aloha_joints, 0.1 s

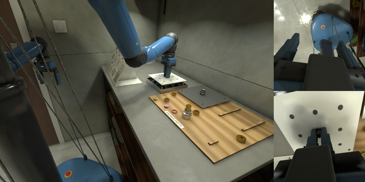R joints 21 26 79 0 -105 27, 552 -402 70, 0 0 -100, -75 -66 0, 13. L joints 15 -30 135 0 -105 -1, 243 260 46, 0 0 -100, 25 -97 0, 94. Torso joints 743. Base. Camera -293 -485 377, 84 29 -46, 33 -94 1
[0.265, -0.518, 2.349, -0.002, -1.833, -0.016, 1.00, 0.375, 0.450, 1.384, -0.002, -1.834, 0.472, 0.14, 0.743, 0.000, 0.000, 0.000]

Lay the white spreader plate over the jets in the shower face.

[0.267, -0.518, 2.349, -0.002, -1.833, -0.018, 1.00, 0.374, 0.448, 1.374, -0.003, -1.820, 0.472, 0.00, 0.743, 0.000, 0.000, 0.000]
